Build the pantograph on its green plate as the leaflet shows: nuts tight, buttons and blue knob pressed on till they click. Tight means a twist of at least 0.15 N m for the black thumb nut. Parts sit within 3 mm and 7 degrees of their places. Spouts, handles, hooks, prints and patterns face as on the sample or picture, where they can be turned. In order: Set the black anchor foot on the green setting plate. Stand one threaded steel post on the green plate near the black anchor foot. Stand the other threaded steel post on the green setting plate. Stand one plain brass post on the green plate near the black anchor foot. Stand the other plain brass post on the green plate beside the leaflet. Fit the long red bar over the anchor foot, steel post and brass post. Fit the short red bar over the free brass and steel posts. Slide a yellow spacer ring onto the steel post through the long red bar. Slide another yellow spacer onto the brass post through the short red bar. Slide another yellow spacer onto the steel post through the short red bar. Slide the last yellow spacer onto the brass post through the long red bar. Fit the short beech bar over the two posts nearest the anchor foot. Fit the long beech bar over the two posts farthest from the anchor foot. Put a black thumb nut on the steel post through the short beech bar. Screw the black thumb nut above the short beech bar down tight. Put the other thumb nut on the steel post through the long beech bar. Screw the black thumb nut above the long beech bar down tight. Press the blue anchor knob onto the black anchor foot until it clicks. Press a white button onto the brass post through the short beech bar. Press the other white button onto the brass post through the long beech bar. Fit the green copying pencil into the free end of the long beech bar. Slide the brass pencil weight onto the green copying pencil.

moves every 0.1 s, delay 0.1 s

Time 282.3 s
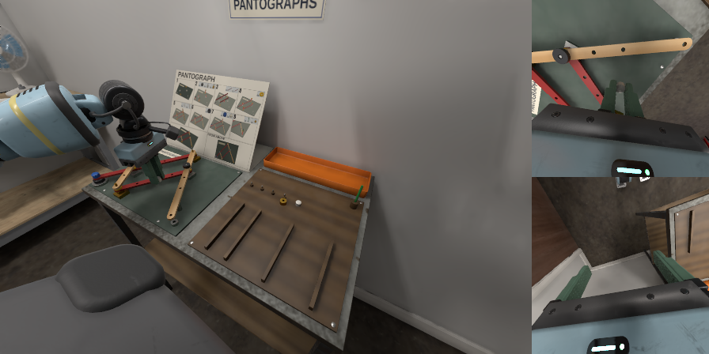C539 R573552249500600500417500556110e618515188 L419590353500600500480500402015e369546298 E534539

L447500504500499500500e486502477
L449500504
L453500503
L463500502
L475500502
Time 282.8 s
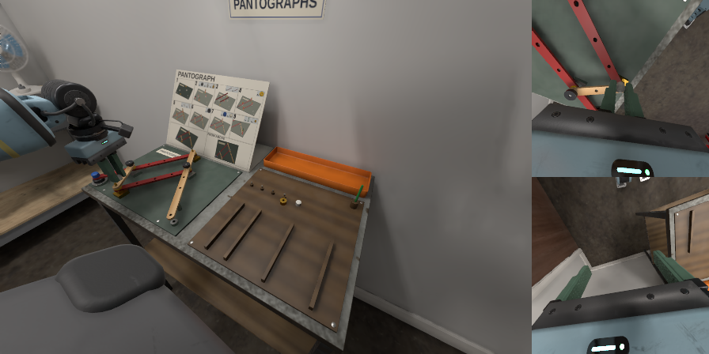C539 R573552249500600500417500556110e618515188 L392590355500600500481500402015e362545285 E534539

L485500501
L491500500
L495500500
L497500500
hold
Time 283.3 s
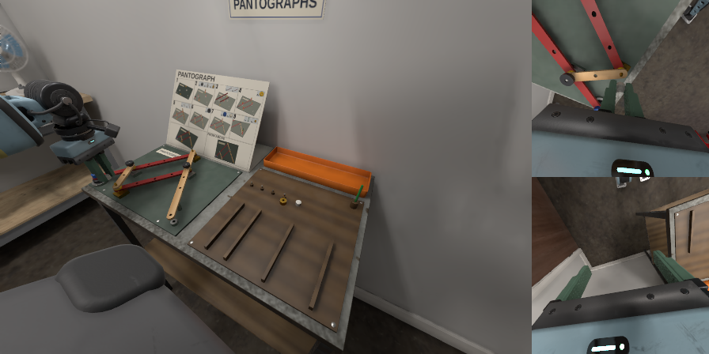C539 R573552249500600500417500556110e618515188 L385590355500600500481500402015e361545283 E534539

hold
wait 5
L502501500
L504503500
L507505499
L509507499
